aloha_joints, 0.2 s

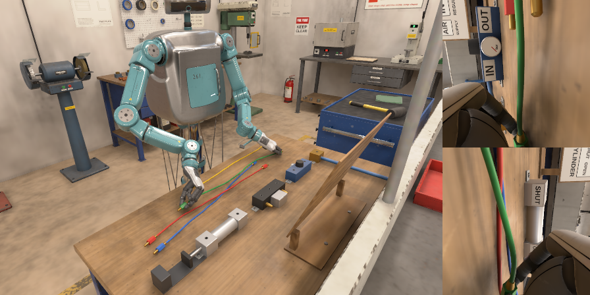R joints 19 42 -54 87 -22 -72 46, 436 -423 28, 2 -75 -66, 100 0 3, 4, tips 14 33 124, 16 59 126, 7 45 62. L joints 21 12 -58 76 -39 -78 39, 454 190 12, 17 73 -67, -98 19 -5, 3, tips 14 -34 124, 16 -60 125, 6 -44 67. Torso joints 437. Base. Camera 1094 -918 653, -62 66 -44, 74 68 -2
[0.360, 0.204, -1.013, 1.325, -0.687, -1.358, 0.672, 0.03, 0.014, -0.034, 0.124, 0.016, -0.060, 0.125, 0.006, -0.044, 0.067, 0.337, 0.739, -0.950, 1.527, -0.387, -1.261, 0.808, 0.04, 0.014, 0.033, 0.124, 0.016, 0.059, 0.126, 0.007, 0.045, 0.062, 0.437, 0.000, 0.000, 0.000]

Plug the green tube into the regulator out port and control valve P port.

[0.357, 0.220, -1.008, 1.352, -0.658, -1.357, 0.672, 0.00, 0.017, -0.051, 0.118, 0.019, -0.042, 0.118, 0.006, -0.044, 0.064, 0.334, 0.754, -0.939, 1.548, -0.361, -1.251, 0.806, 0.00, 0.015, 0.044, 0.121, 0.017, 0.049, 0.122, 0.007, 0.045, 0.063, 0.438, 0.000, 0.000, 0.000]
